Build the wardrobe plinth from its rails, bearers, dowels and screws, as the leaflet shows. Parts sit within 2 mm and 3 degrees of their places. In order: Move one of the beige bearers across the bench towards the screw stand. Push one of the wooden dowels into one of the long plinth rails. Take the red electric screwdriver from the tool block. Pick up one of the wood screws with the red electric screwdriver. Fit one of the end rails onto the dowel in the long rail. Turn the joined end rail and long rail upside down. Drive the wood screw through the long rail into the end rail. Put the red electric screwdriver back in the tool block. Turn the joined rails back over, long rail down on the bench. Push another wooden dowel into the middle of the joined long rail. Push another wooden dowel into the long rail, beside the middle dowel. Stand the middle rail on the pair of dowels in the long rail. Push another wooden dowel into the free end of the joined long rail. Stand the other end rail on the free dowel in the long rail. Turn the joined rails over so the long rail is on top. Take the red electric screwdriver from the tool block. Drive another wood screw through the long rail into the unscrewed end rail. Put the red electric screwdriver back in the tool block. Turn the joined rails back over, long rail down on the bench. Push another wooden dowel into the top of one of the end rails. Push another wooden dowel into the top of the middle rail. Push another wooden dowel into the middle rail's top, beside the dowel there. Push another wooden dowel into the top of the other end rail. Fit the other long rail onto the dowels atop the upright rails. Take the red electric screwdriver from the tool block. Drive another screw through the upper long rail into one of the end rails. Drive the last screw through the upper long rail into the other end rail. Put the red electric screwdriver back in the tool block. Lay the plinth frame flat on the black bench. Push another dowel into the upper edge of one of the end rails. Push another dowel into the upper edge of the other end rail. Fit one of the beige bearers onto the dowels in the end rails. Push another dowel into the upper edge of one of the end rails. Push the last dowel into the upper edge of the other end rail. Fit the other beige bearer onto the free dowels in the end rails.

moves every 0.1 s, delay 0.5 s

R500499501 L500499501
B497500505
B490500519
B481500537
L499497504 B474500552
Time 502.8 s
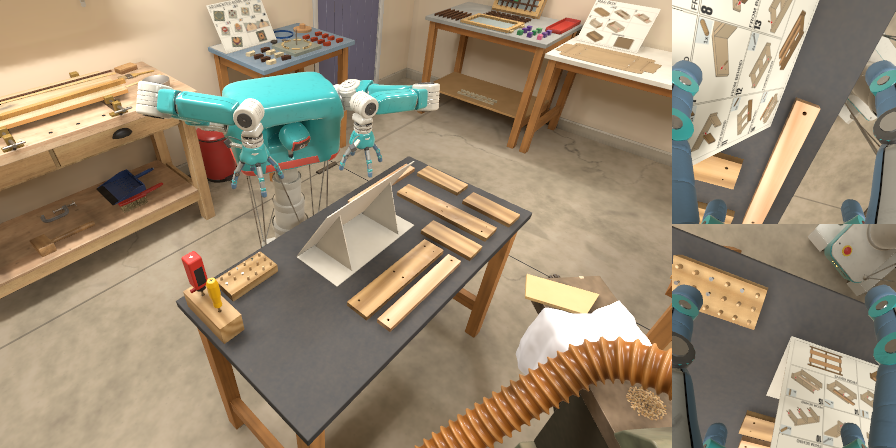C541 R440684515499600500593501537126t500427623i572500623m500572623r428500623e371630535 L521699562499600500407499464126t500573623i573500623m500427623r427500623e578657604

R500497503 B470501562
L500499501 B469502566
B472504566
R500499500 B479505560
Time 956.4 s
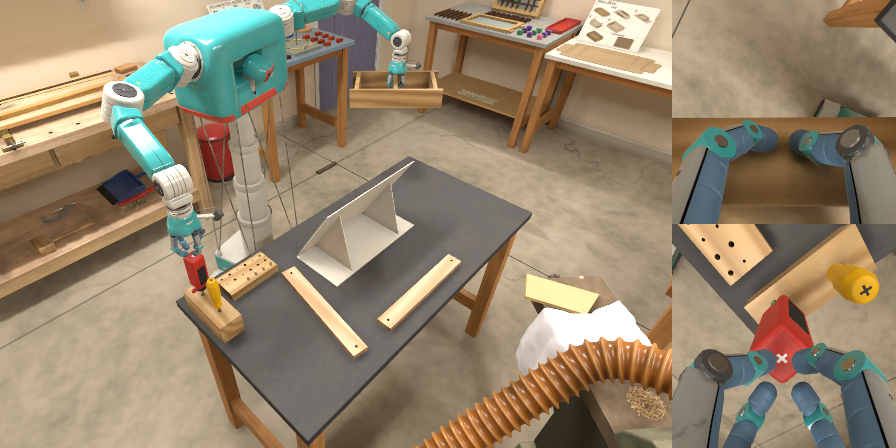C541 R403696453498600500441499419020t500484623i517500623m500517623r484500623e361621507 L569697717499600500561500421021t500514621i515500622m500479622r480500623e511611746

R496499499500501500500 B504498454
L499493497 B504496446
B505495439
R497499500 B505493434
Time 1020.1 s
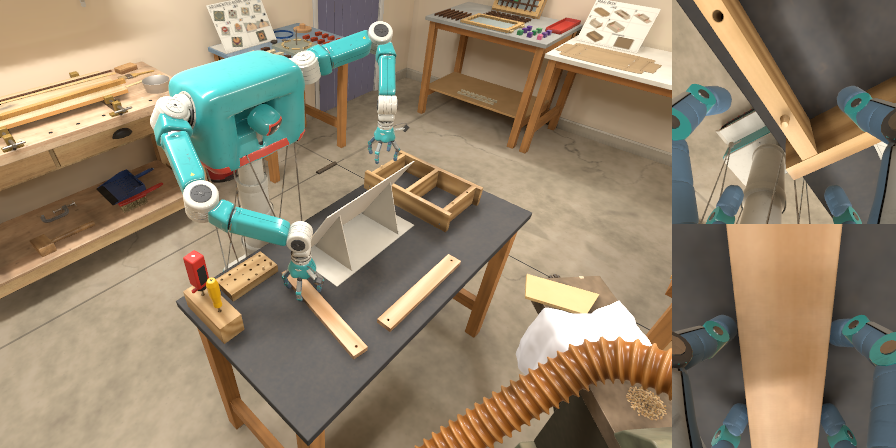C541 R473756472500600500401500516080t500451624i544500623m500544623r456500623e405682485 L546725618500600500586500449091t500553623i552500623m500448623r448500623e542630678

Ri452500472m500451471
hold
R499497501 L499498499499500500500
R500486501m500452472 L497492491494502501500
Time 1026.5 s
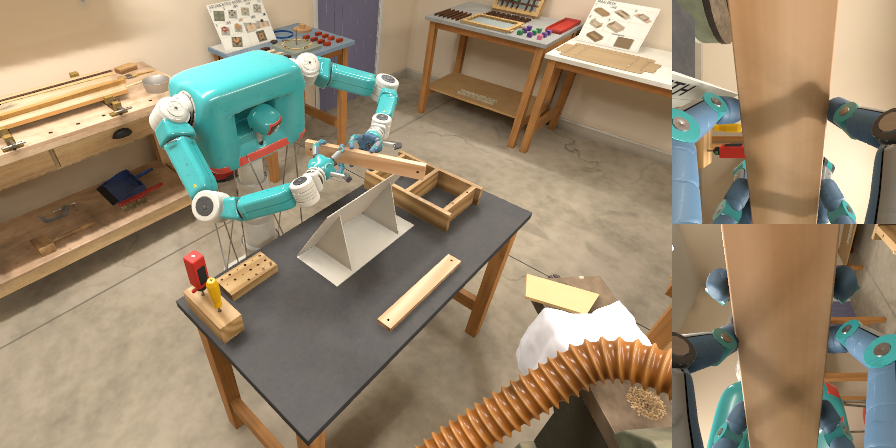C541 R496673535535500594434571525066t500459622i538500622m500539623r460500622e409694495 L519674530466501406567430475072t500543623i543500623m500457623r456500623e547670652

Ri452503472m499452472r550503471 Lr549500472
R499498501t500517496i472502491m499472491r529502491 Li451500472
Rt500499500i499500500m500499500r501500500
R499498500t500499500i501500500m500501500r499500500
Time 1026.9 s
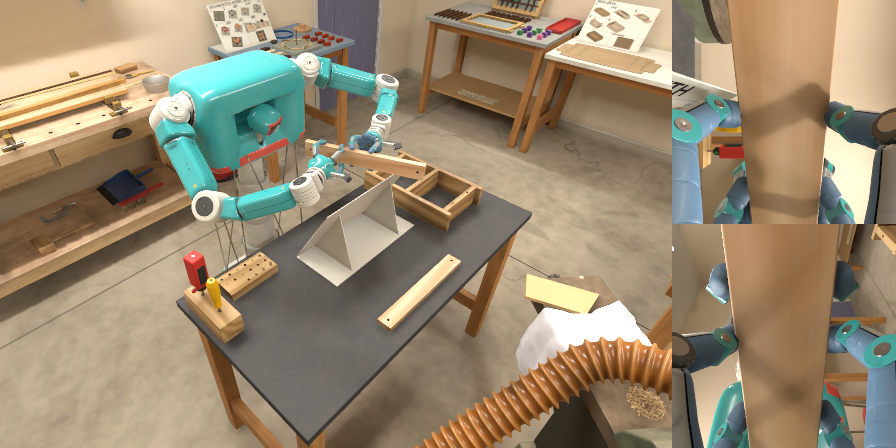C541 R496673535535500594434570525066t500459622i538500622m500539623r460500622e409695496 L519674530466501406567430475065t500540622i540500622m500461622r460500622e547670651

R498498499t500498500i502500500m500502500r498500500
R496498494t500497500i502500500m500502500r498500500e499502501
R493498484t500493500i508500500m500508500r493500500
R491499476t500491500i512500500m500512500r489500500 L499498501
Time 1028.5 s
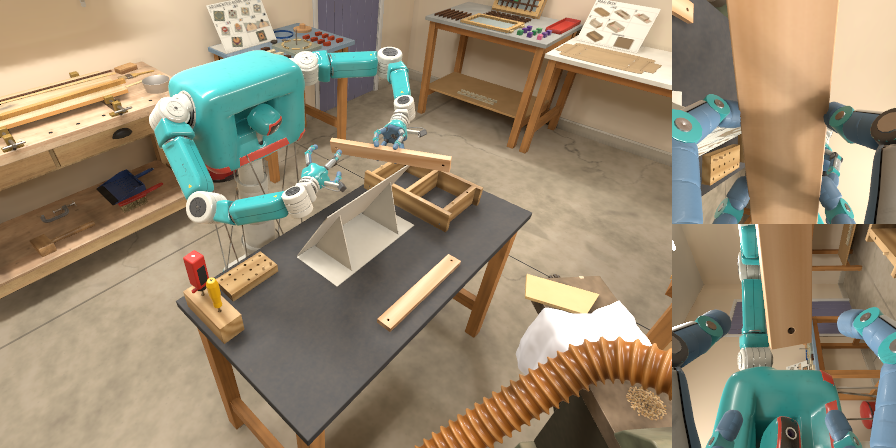C541 R491673524535500594434571525092t500447623i553500623m500553623r447500623e406693493 L546673538466534412551428453065t500539622i540500622m500461622r460500622e550640654

L529531540527506484500
L520537541526507485500
L511542541525507487500
L503546540524507489500
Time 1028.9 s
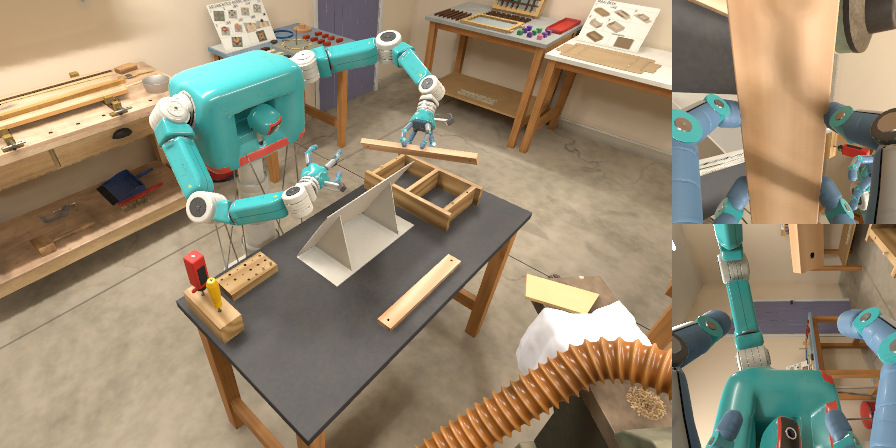C541 R491673524535500594434571525092t500447623i553500623m500553623r447500623e406693493 L566678550473566430533438429065t500539622i540500622m500461622r460500622e549631652

L496547538522507490500
L494546534518506492500
L494544527514504494500e502508490
L496539517509503496500e502510488
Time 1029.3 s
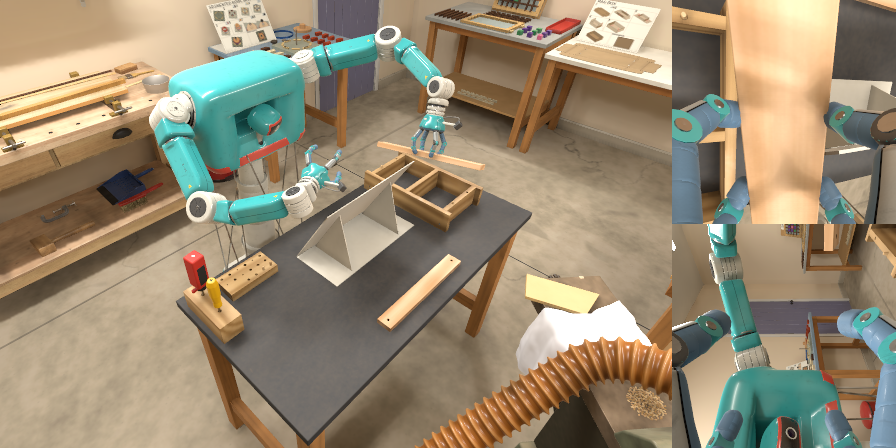C541 R491673524535500594434571525092t500447623i553500623m500553623r447500623e406693493 L579697571488594468513470406065t500539622i540500622m500461622r460500622e548626646

L497531508504502498500
L498519503
L499507501
R498498501 L499499500500500500500
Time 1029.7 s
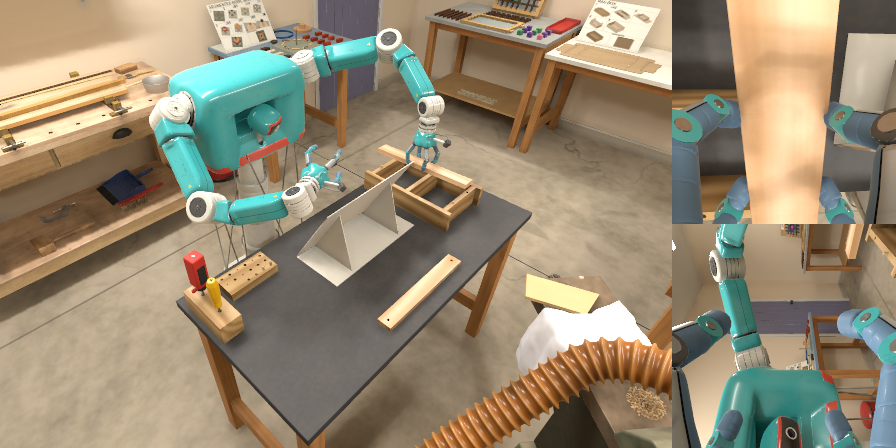C541 R491673524535500594434571525092t500447623i553500623m500553623r447500623e406693493 L578718586498600496502496400065t500539622i540500622m500461622r460500622e548629644

hold
hold
L499503500
L499508499
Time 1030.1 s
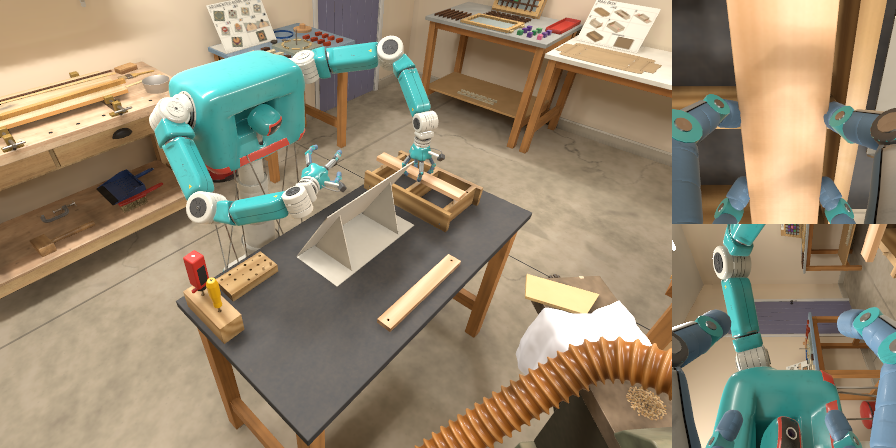C541 R491673524535500594434571525092t500447623i553500623m500553623r447500623e406693492 L577728589500600500500500400065t500539622i540500622m500461622r460500622e549633641

L499510499499500499500
L499509499
L499507500
L499505501
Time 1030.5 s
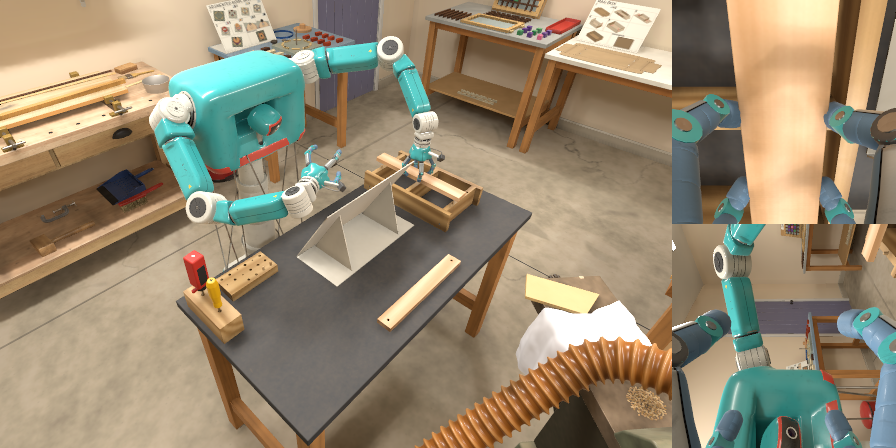C541 R491673524535500594434571525092t500447623i553500623m500553623r447500623e406693492 L577728588500600500500500400065t500539622i540500622m500461622r460500622e549633640

L500504500
L500504500
L499506501i451499472r549499472
L499508501i451499472r549499472
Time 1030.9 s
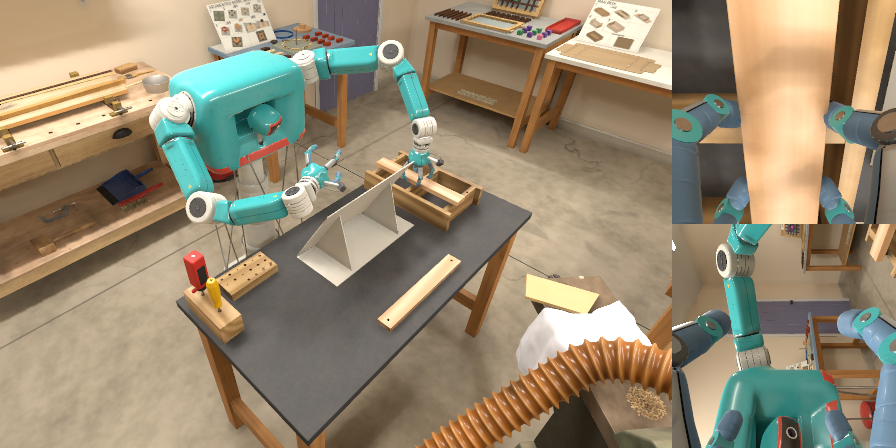C541 R491673524535500594434571525092t500447623i553500623m500553623r447500623e406693492 L577733588500600499500499400065t500539622i540500622m500461622r460500622e549636639

Li451499473r549499473
hold
hold
L499503501
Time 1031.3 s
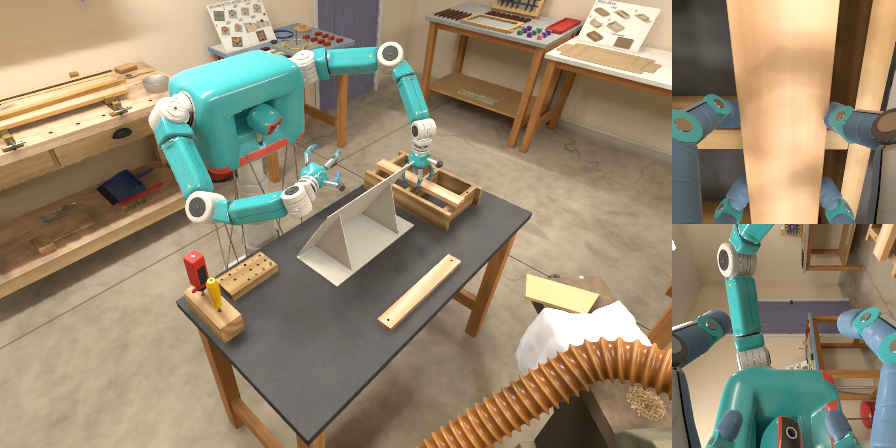C541 R491673524535500594434571525092t500447623i553500623m500553623r447500623e406693492 L577734588501600499500499400065t500539622i540500622m500461622r460500622e550637639

L499499501500501501500
L500499501
L500499502500501500500
L500499502
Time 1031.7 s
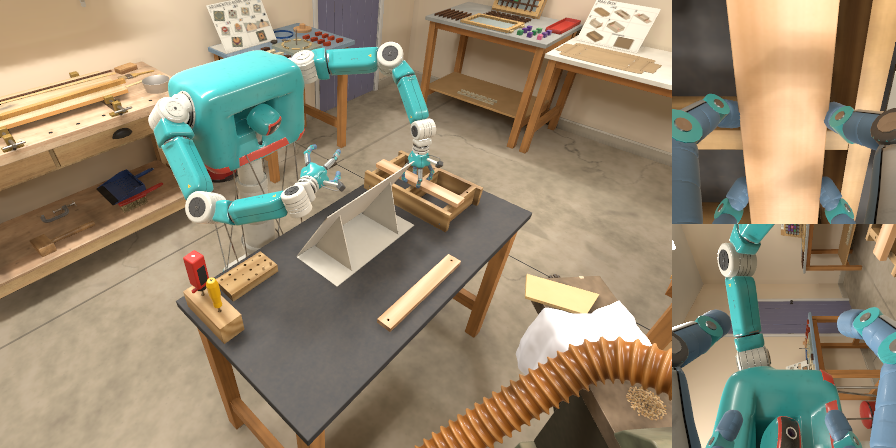C541 R491673524535500594434571525092t500447623i553500623m500553623r447500623e406693492 L577734588501600499500499400065t500539622i540500622m500461622r460500622e550637639

L501499502500502500500
hold
L500500502
L500502501
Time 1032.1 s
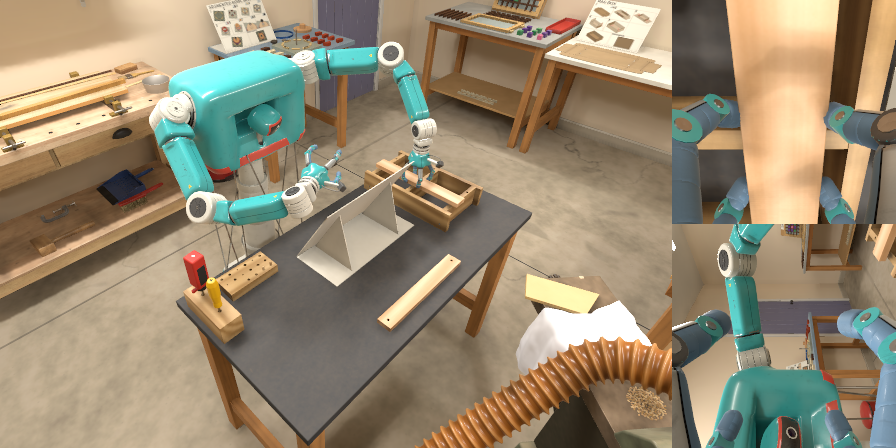C541 R491673524535500594434571525092t500447623i553500623m500553623r447500623e406693492 L577734588500600499500499400065t500539622i540500622m500461622r460500622e550637639

L499504501
L499505502
L499507502
hold
hold
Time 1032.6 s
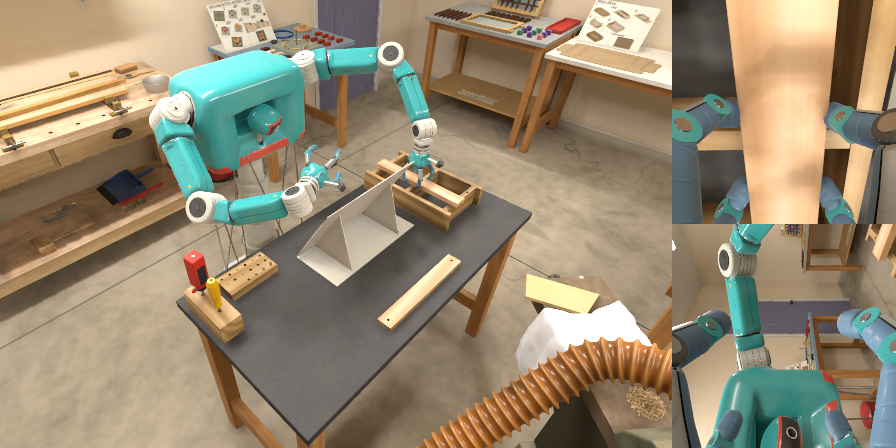C541 R491673524535500594434571525092t500447623i553500623m500553623r447500623e406693492 L578734588500600499499499400065t500539622i540500622m500461622r460500622e550637639

hold
R501499500 L499503502
L499499502
L499499501500500500500
hold
L498499500500500500500
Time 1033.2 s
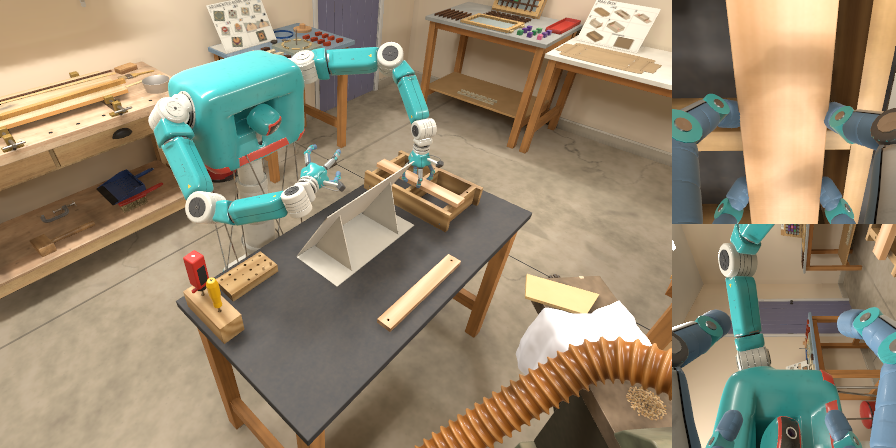C541 R491673524535500594434571525092t500447623i553500623m500553623r447500623e406693492 L578734588501600498499498400065t500539622i540500622m500461622r460500622e550637639

hold
L498499500500499500500
L498500500
L499502500
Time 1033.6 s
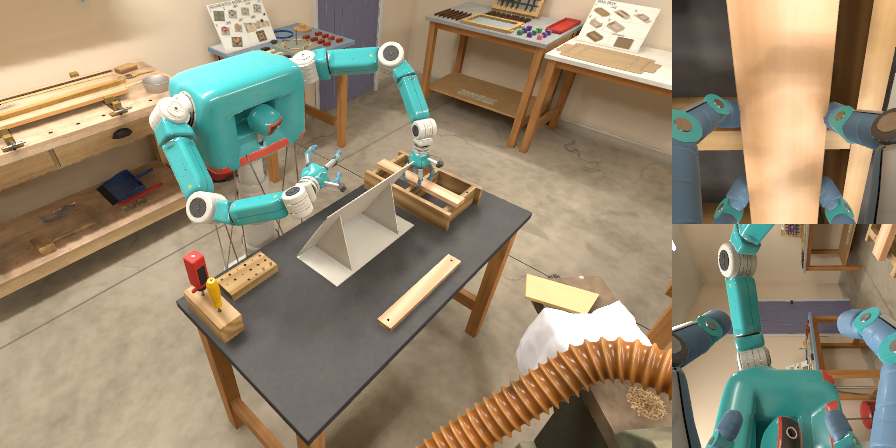C541 R491673524535500594434571525092t500447623i553500623m500553623r447500623e406693492 L578734588501600499499499400065t500539622i540500622m500461622r460500622e550637640

L499504500
L499505500
L499507500
hold
hold
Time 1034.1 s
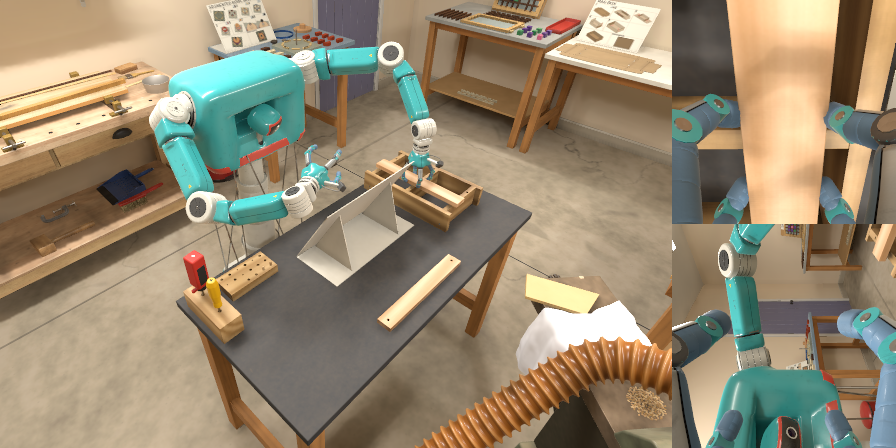C541 R491673524535500594434571525092t500447623i553500623m500553623r447500623e406693492 L577734588501600499500499400065t500539622i540500622m500461622r460500622e550637639

hold
L499502501
L499498501
L499498500
hold
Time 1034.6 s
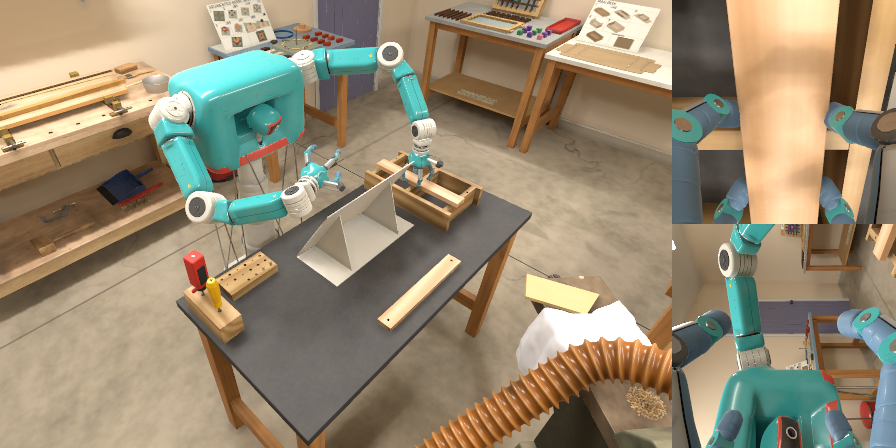C541 R491673524535500594434571525092t500447623i553500623m500553623r447500623e406693492 L577734588501600499500499400065t500539622i540500622m500460622r460500622e550637639

L498498500
hold
L499499500
L499500500
L499501500
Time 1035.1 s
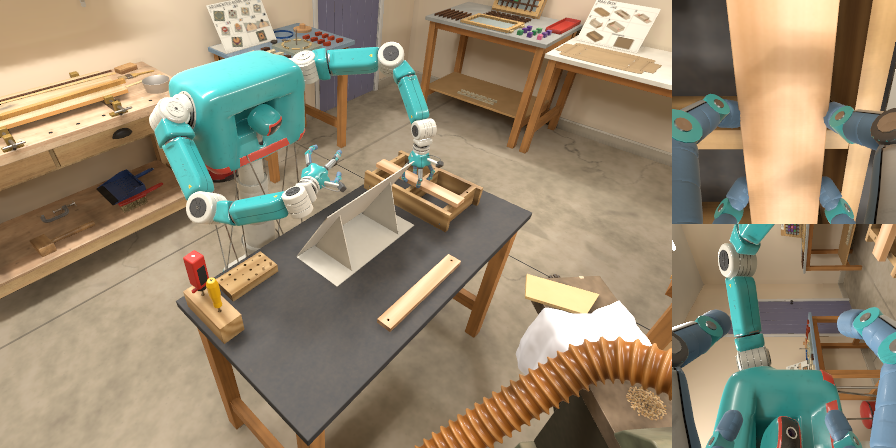C541 R491673524535500594434571525092t500447623i553500623m500553623r447500623e406693492 L577734588500600499500499400065t500539622i540500622m500461622r460500622e550637639

L499503500
L499505500
L499506500
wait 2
L499502500
L499499500
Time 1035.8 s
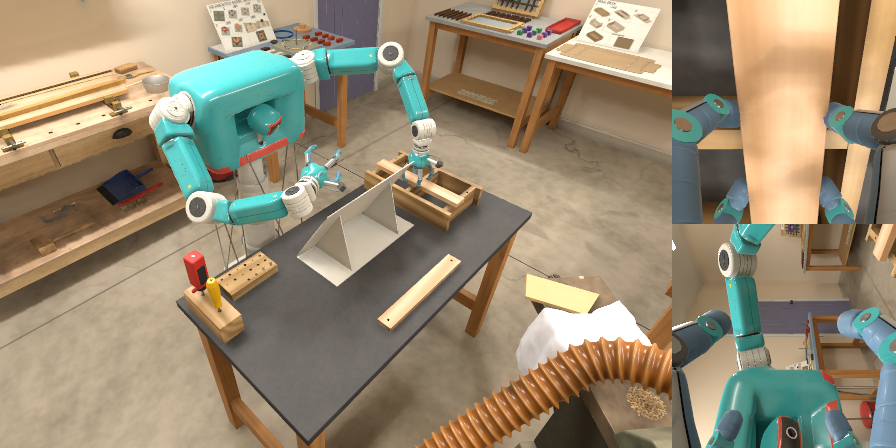C541 R491673524535500594434571525092t500447623i553500623m500553623r447500623e406693492 L577734588501600499500499400065t500539622i540500622m500461622r460500622e550637639

L499498501
hold
hold
hold
L500499501
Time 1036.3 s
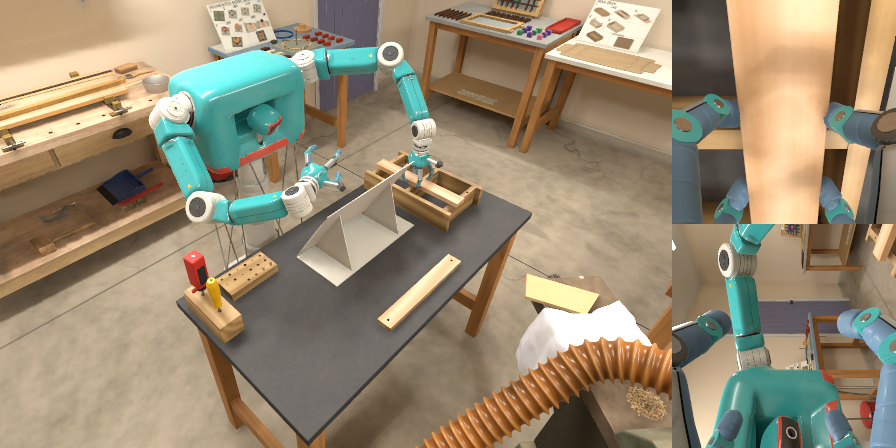C541 R491673524535500594434571525092t500447623i553500623m500553623r447500623e406693492 L577734588501600499500499400065t500539622i540500622m500461622r460500622e550637639

L500500501
L500502501
L500503501
L499505501
L499506501
hold
L500506501
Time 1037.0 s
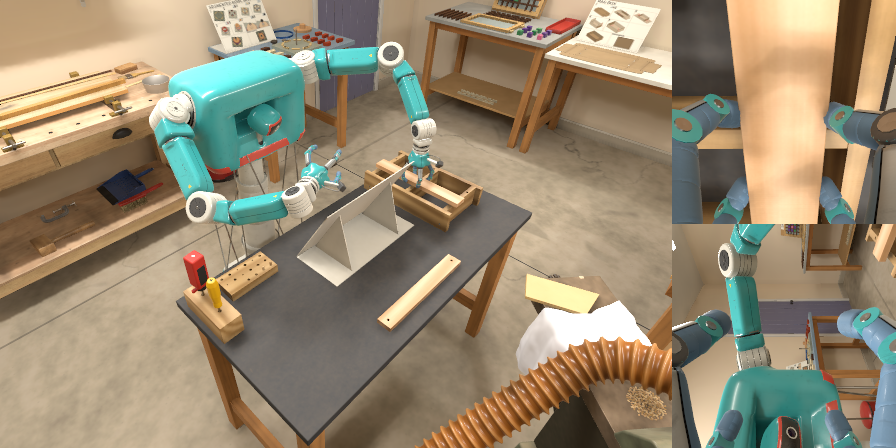C541 R491673524535500594434571525092t500447623i553500623m500553623r447500623e406693492 L577734588500600499500499400065t500539622i540500622m500461622r460500622e550637639

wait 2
L499502501
L499499501
L500498501
L500498501500501500500
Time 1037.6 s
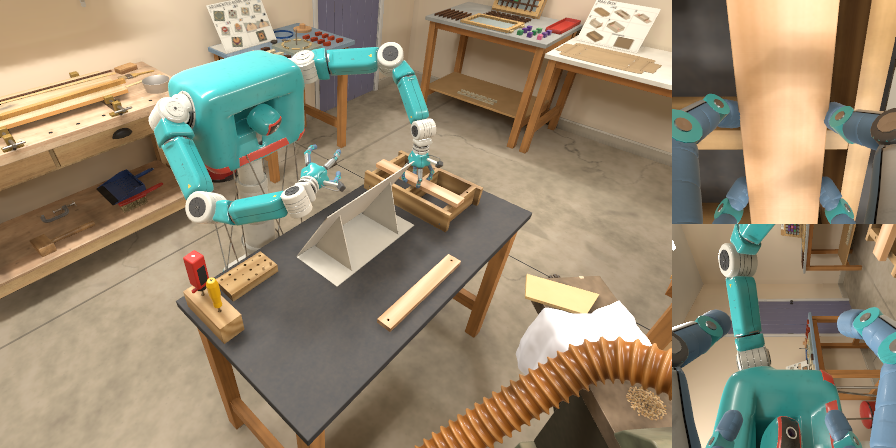C541 R491673524535500594434571525092t500447623i553500623m500553623r447500623e406693492 L577734588501600499500499400065t500539622i540500622m500461622r460500622e550637639

hold
L500499501
hold
L499500501
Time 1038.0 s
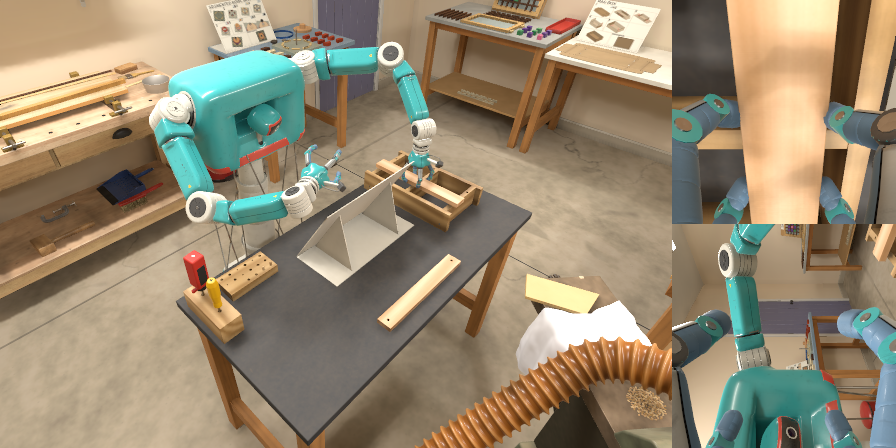C541 R491673524535500594434571525092t500447623i553500623m500553623r447500623e406693492 L577734588500600499500499400065t500539622i540500622m500461622r460500622e550637639

L500502501e500500495
L500503501
L499505501
L499506501
hold
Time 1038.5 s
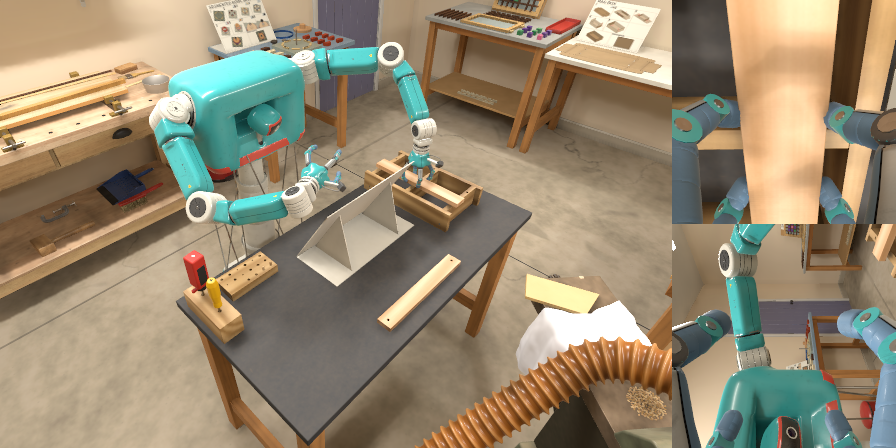C541 R491673524535500594434571525092t500447623i553500623m500553623r447500623e406693492 L577734588500600499499499400065t500539622i540500622m500461622r460500622e550637640

hold
L499502501
L499499501
L498497503
L497495504
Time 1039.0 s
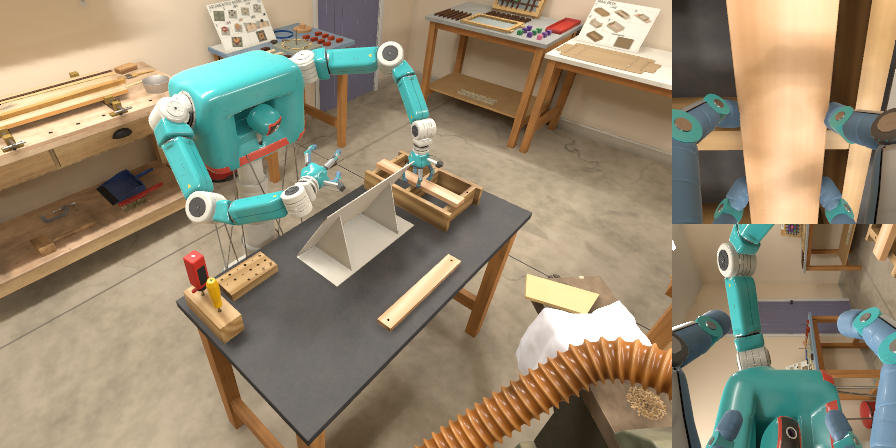C541 R491673524535500594434571525092t500447623i553500623m500553623r447500623e406693492 L577734588501600498499498400065t500539622i540500622m500461622r460500622e549637639

L496495505
L495496505
L496501503
L499505501
L499507500500499500500
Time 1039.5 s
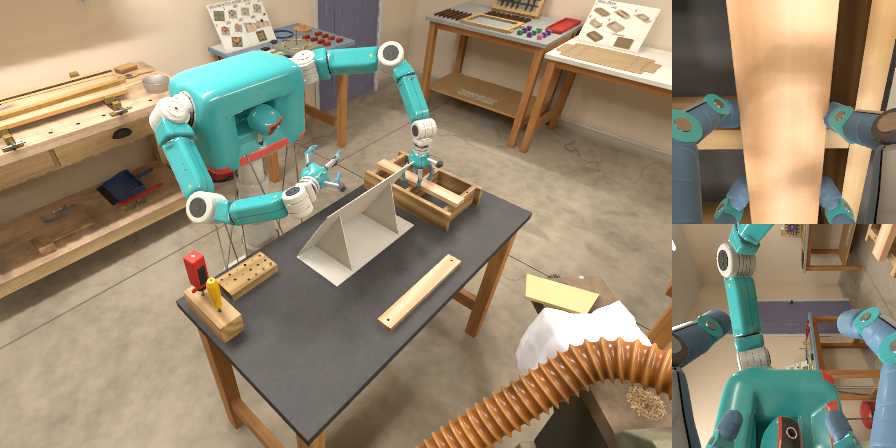C541 R491673523535500594434571525092t500447623i553500623m500553623r447500623e406693492 L577734588500600499499499400065t500539622i540500622m500461622r460500622e549636639

L499506500
hold
hold
hold
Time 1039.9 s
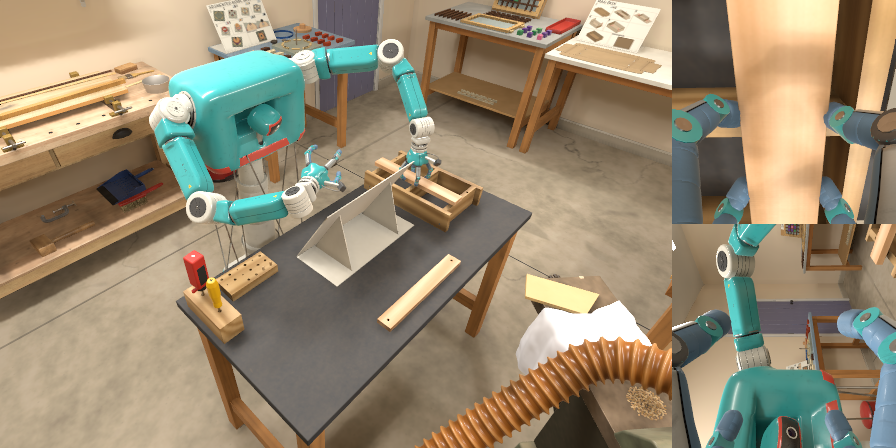C541 R491673524535500594434571525092t500447623i553500623m500553623r447500623e406693492 L576734590500600499499499400065t500539622i540500622m500461622r460500622e549635641

L500508501
L500512501
L500515501
L500517501
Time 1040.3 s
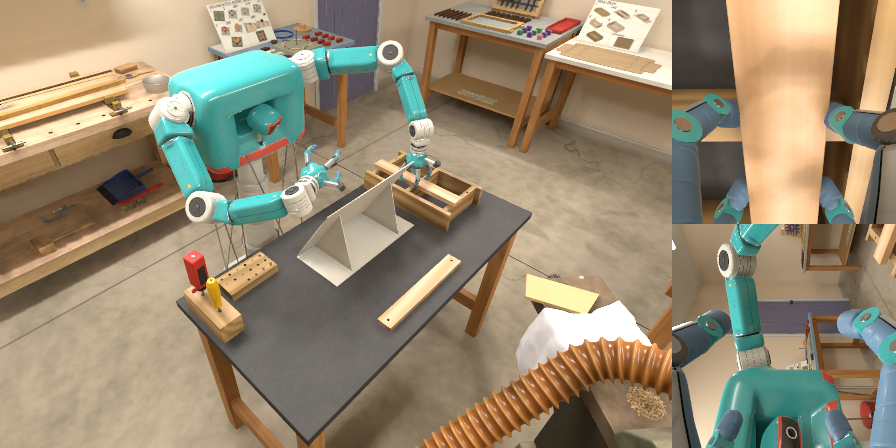C541 R491673524535500594434571525092t500447623i553500623m500553623r447500623e406693492 L576735590501600499500499400065t500539622i540500622m500461622r460500622e550636640

L500516501
hold
hold
L500519501
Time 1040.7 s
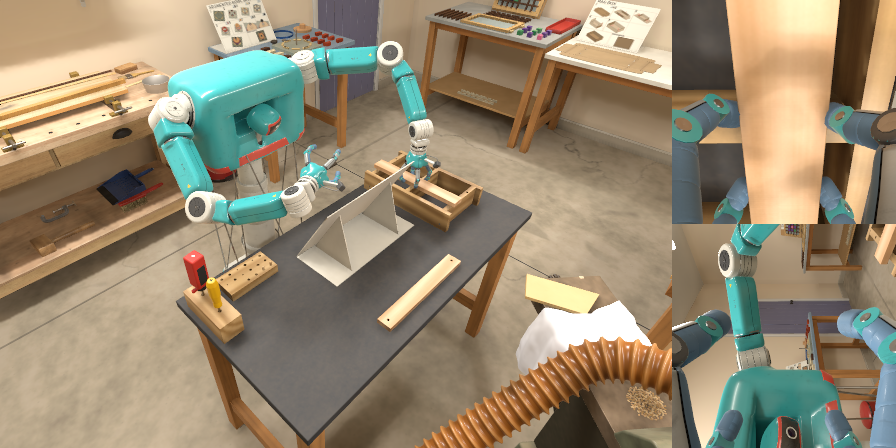C541 R490673524535500594434571525092t500447623i553500623m500553623r447500623e406693492 L576736590501600498500498400065t500539622i540500622m500460622r460500622e550637640

L500522501
hold
hold
hold
hold
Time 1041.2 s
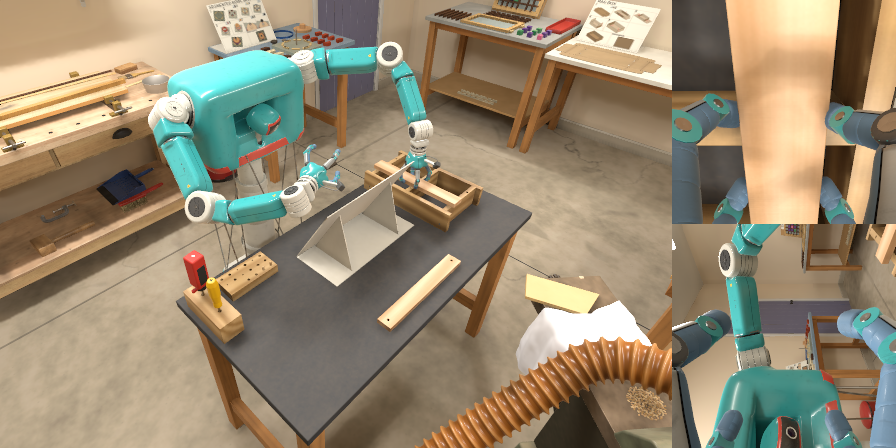C541 R490673524535500594434571525092t500447623i553500623m500553623r447500623e406693492 L576737590501600498500498400065t500539622i540500622m500460622r460500622e550638640

L500515501
L500509501
L500504501
L500500501
L500500501
hold
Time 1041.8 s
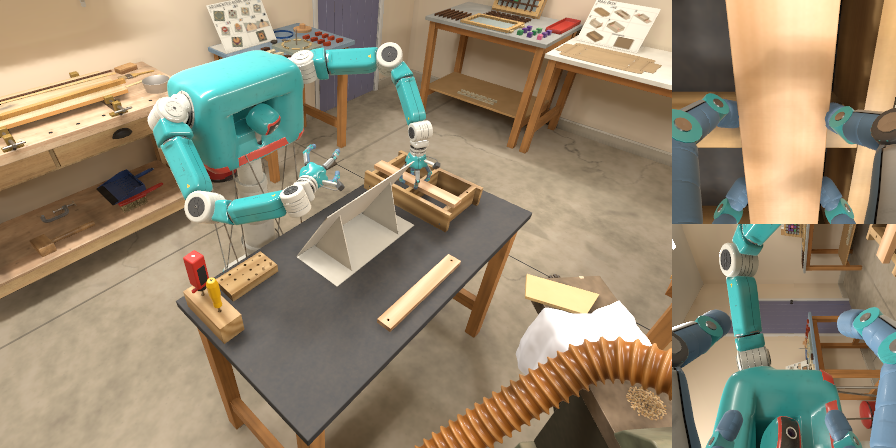C541 R490673524535500594434571525092t500447623i553500623m500553623r447500623e406693492 L576737590502600498500498400065t500539622i540500622m500460622r460500622e550638639

hold
hold
L500505501501500501500
L499509501502500502500
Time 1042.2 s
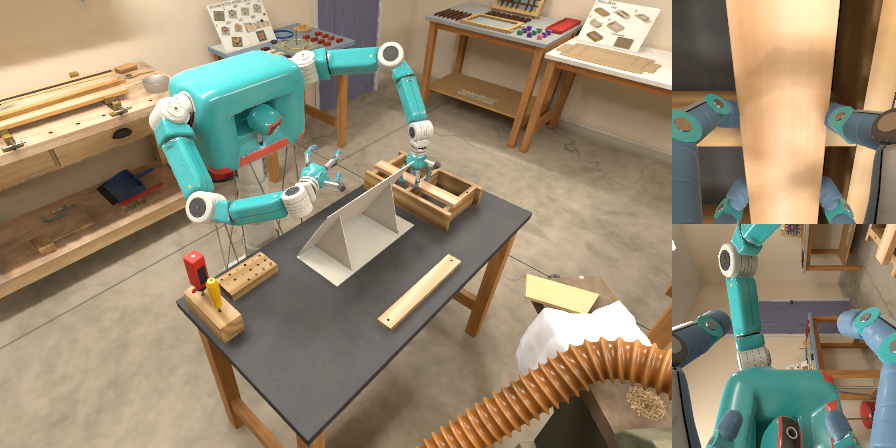C541 R491673524535500594434571525092t500447623i553500623m500553623r447500623e406693492 L576737590501600498500498400065t500539622i540500622m500460622r460500622e550637640

L499513501503500503500
L499516501503500504500
L499517501
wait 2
L499519501
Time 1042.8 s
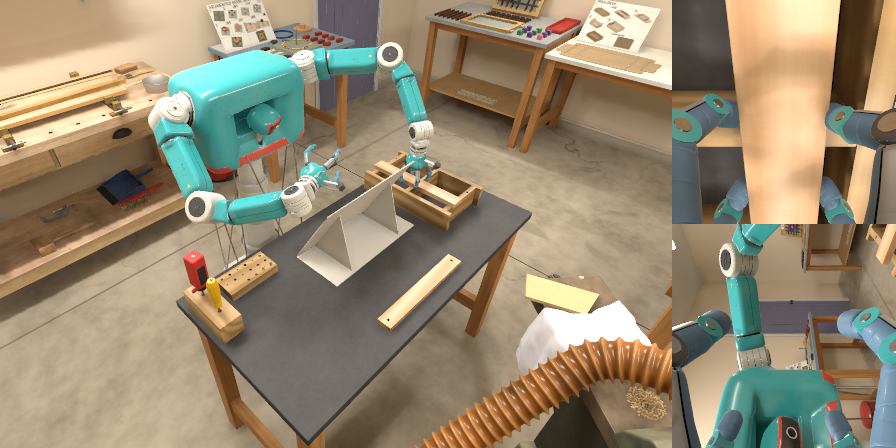C541 R490673524535500594434571525092t500447623i553500623m500553623r447500623e406693492 L576737590500600500500500400065t500539622i540500622m500460622r460500622e550638639

L499521501
hold
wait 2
L499520501
L499515501501500501500
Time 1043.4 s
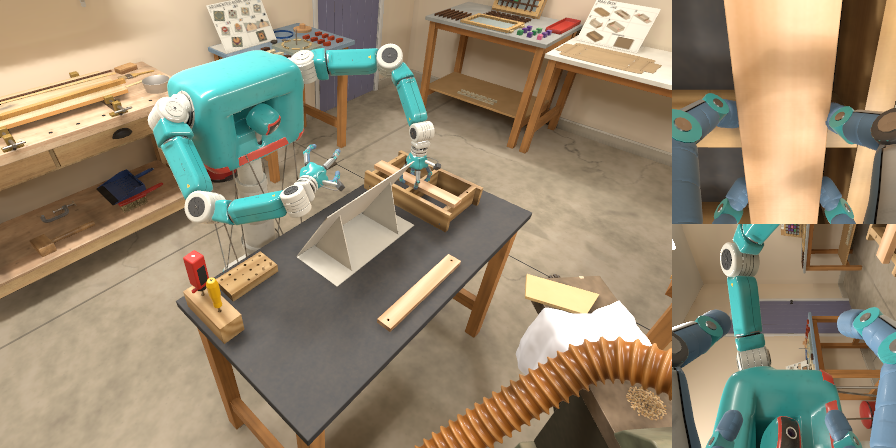C541 R490673524535500594434571525092t500447623i553500623m500553623r447500623e406693492 L576737590500600500500500400065t500539622i540500622m500460622r460500622e550639639

L499509501500500501500
L499504502499500500500
L499500502499500499500
L499499501
hold
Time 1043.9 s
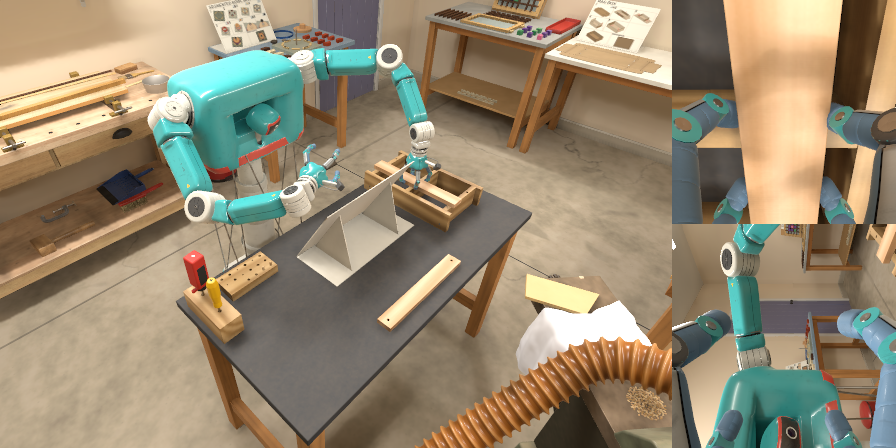C541 R490673524535500594434571525092t500447623i553500623m500553623r447500623e406693492 L576737590500600500500500400065t500539622i540500622m500460622r460500622e550639639

L499499501499500500500
hold
hold
Lt500472491i460500483m500540483r540500483
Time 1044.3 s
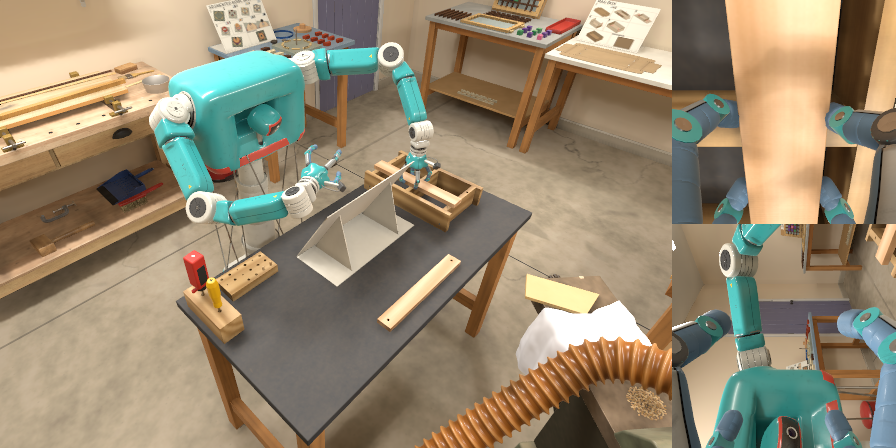C541 R491673524535500594434571525092t500447623i553500623m500553623r447500623e406693492 L576737590501600499500499400065t500539622i540500622m500460622r460500622e550638640

L500499501t500490498i485500497m500515497r515500497
L500498501t500501500i501500500m500499500r499500500
L500496501t500502500i502500500m500498500r498500500
L500487501t500502500i502500500m500498500r498500500
L501477500t500503500i503500500m500497500r497500500
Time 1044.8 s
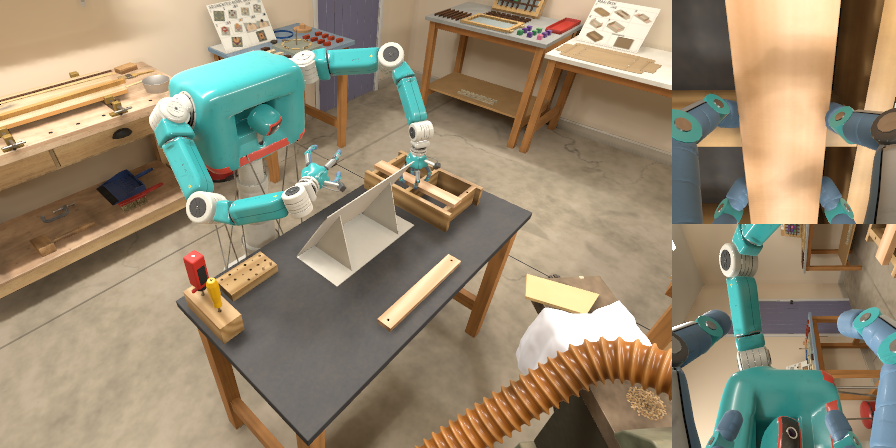C541 R491673524535500594434571525092t500447623i553500623m500553623r447500623e406693492 L576737590500600499500499400066t500539622i540500622m500460622r460500622e550638640

L508473492t500510500i510500500m500489500r490500500
L517476482t500509501m500490501
L527486472r494500500e499510470
L531495469i502500500m500498500e498520461
L525499474
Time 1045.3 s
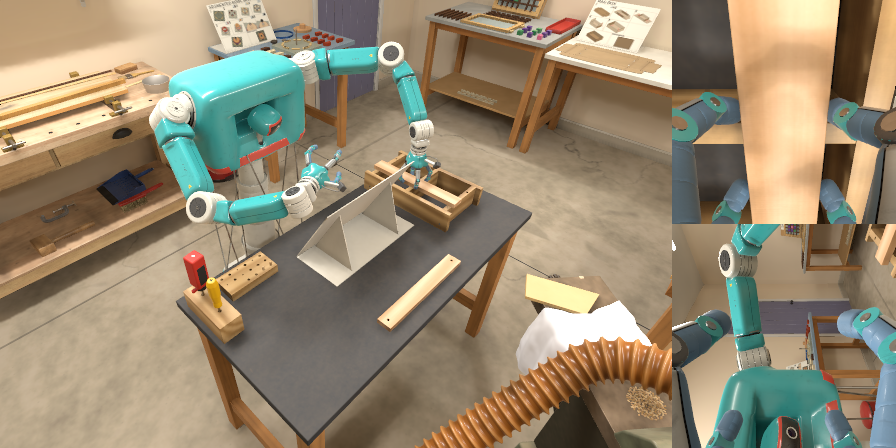C541 R491673523535500594434571525092t500447623i553500623m500553623r447500623e406693492 L576735590500600499500499400073t500543622i543500622m500457622r456500623e550636641

L516498483500500500500
L508498492
hold
hold
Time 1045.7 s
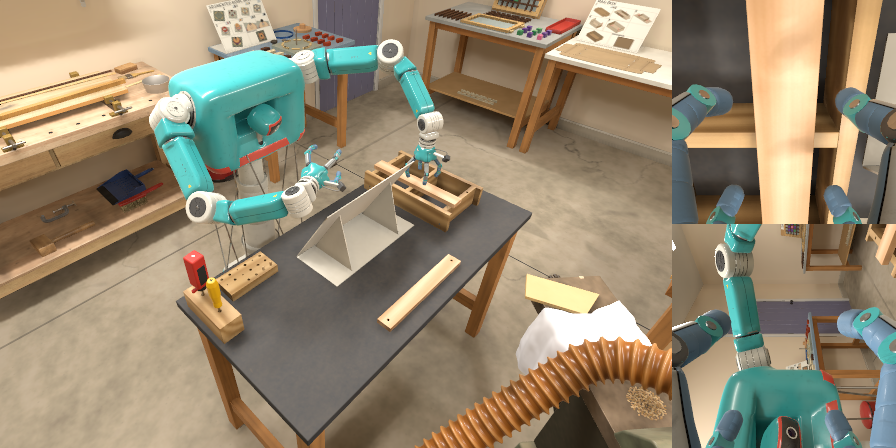C541 R491673524535500594434571525092t500447623i553500623m500553623r447500623e406693492 L583726583501600499500499400091t500552623i552500623m500448623r448500623e549636636

hold
hold
B499500495
B498500486
